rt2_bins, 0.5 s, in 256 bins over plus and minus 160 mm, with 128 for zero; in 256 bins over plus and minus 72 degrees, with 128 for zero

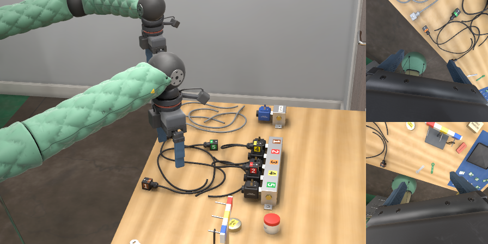R 587 -675 354, 0 0 -100, 0 -100 0, 110. L 745 -113 294, 0 0 -100, 0 -100 0, 110. Camera 204 -1808 1148, 30 80 -52, 93 -37 -4

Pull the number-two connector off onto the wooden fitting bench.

0 126 122 120 130 127 122 0 128 128 128 128 128 128 0
